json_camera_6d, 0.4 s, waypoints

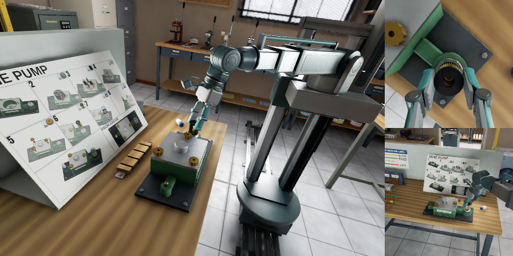R 10 -18 669, -39 85 34, -45 -50 74, 34. Base. Camera 411, 12 -85 -51
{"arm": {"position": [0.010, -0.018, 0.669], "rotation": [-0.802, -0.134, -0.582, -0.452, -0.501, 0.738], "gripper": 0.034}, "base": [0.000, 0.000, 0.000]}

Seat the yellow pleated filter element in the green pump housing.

{"arm": {"position": [0.010, -0.017, 0.669], "rotation": [-0.802, -0.133, -0.582, -0.452, -0.501, 0.738], "gripper": 0.046}, "base": [0.000, 0.000, 0.000]}
